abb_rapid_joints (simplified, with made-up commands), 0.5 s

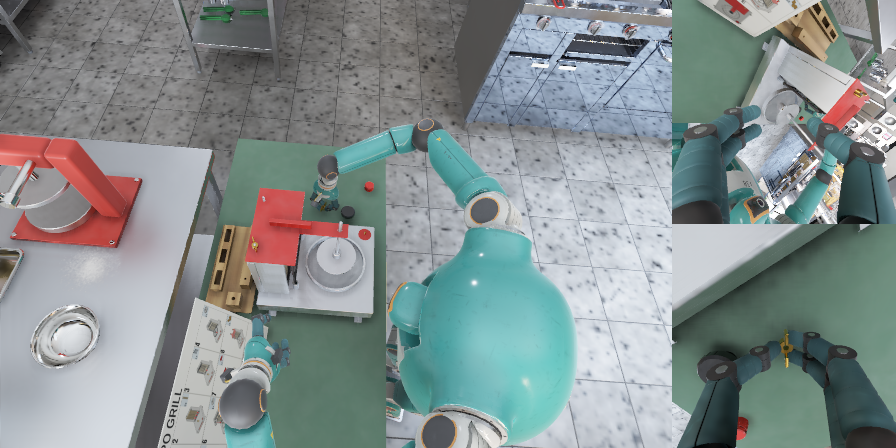R joints 62 69 -69 87 80 -66 43, 488 -367 37, 4 0 -100, 99 -16 4, 4, tips 0 -12 144, 12 10 146, -12 9 146. L joints 53 64 -14 120 -80 83 12, 421 150 335, 14 -62 -77, 63 -54 55, 51, tips 0 34 146, 12 -33 147, -12 -33 147. Torso joints 467. Base. Camera 273 290 1174, 12 -47 -88, -94 -34 5
T_ROB_R: MoveAbsJ [62.0,68.5,-68.7,87.0,79.6,-66.4,42.8], v10, fine, tool0;
T_ROB_R: g_MoveTo 4.0;
T_ROB_R: Set_thumb [0.0,-11.6,144.2];
T_ROB_R: Set_index [11.5,9.9,146.4];
T_ROB_R: Set_middle [-11.5,9.2,145.9];
T_ROB_L: MoveAbsJ [52.7,63.5,-13.9,119.8,-79.8,83.3,11.8], v10, fine, tool0;
T_ROB_L: g_MoveTo 50.5;
T_ROB_L: Set_thumb [0.0,34.4,145.5];
T_ROB_L: Set_index [11.5,-33.4,147.0];
T_ROB_L: Set_middle [-11.5,-32.9,146.6];
Set_torso [467.4];
Set_base [0.0,0.0,0.0];

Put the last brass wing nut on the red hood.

T_ROB_R: MoveAbsJ [74.1,70.9,-64.8,87.4,87.9,-79.7,11.3], v300, fine, tool0;
T_ROB_R: g_MoveTo 0.0;
T_ROB_R: Set_thumb [0.0,9.6,133.3];
T_ROB_R: Set_index [11.5,-6.8,138.4];
T_ROB_R: Set_middle [-11.5,-6.0,138.7];
T_ROB_L: MoveAbsJ [52.8,63.6,-13.9,119.8,-79.7,83.3,11.8], v10, fine, tool0;
T_ROB_L: g_MoveTo 50.2;
T_ROB_L: Set_thumb [0.0,34.2,145.5];
T_ROB_L: Set_index [11.5,-34.0,147.0];
T_ROB_L: Set_middle [-11.5,-32.6,146.6];
Set_base [-0.2,0.0,0.0];
